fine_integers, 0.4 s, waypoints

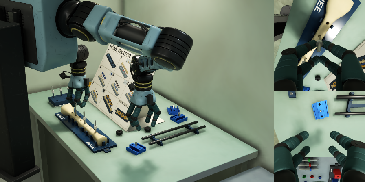R 274 -278 141, 0 0 -100, 95 -31 0, 43, tips 19 -29 131, 19 30 132, -19 29 131, -19 -29 131. L 315 109 93, -4 1 -100, 98 21 -4, 7, tips 18 12 130, 19 -12 131, -19 -5 128, -19 6 128. Base. Camera -747 -1120 795, 71 60 -37, 65 -76 0
27351,-27783,14088,-25415,-18444,11,4263,1894,-2922,13116,1857,2961,13151,-1857,2882,13133,-1857,-2910,13122,31481,10925,9341,-19491,-24156,247,717,1844,1154,13037,1857,-1183,13058,-1857,-480,12785,-1857,647,12813,0,0,0

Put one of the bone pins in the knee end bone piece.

27351,-27808,14079,-25414,-18443,9,4348,1892,-2918,13120,1857,2951,13157,-1857,2907,13134,-1857,-2901,13129,31452,10887,8719,-19531,-24208,244,0,1844,-11,12534,1857,672,12183,-1857,644,12215,-1857,-499,12234,48,25,0
